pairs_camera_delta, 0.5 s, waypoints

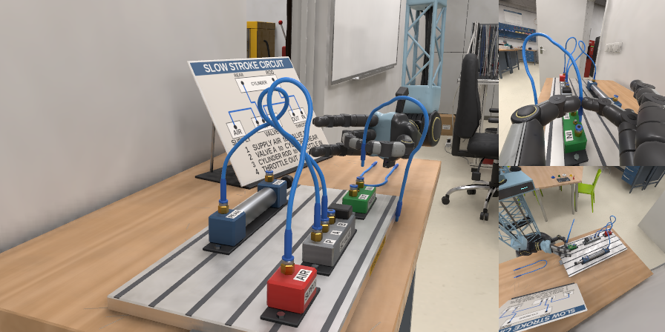R 212 -37 935, -62 18 -76, -78 -23 59, 0, tips 0 -14 159, 30 94 177, 0 9 161, -30 94 176. Base. Camera 319, 0 -97 -24

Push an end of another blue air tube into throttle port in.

position x=-7 y=+10 z=+1 rotation rx=-3.5 ry=+0.8 rz=-3.2 grip=-1 thumb thumb_x=+0 thumb_y=+8 thumb_z=-5 index index_x=+0 index_y=+0 index_z=+0 middle middle_x=+0 middle_y=-12 middle_z=-7 ring ring_x=+0 ring_y=+0 ring_z=+0 | base forward=+0 left=+0 turn_left=+0.0
